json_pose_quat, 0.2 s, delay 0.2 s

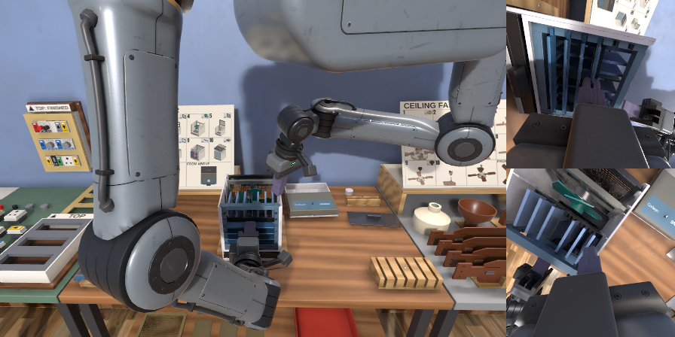R 306 -24 205, 25 9 -96, 36 -93 0, 0. L 275 71 125, 92 -39 0, 0 0 100, 3. Base. Camera -308 277 608, 84 -32 -44, -37 -93 -3
{"right": {"position": [0.306, -0.024, 0.205], "rotation": [0.022, -0.974, -0.183, -0.131], "gripper": 0.000}, "left": {"position": [0.275, 0.071, 0.125], "rotation": [0.590, 0.590, 0.388, 0.391], "gripper": 0.003}, "base": [0.000, 0.000, 0.000]}

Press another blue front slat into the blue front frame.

{"right": {"position": [0.304, -0.025, 0.198], "rotation": [0.024, -0.974, -0.183, -0.128]}, "left": {"position": [0.268, 0.074, 0.125], "rotation": [0.590, 0.591, 0.387, 0.390], "gripper": 0.000}, "base": [0.000, 0.000, -0.001]}
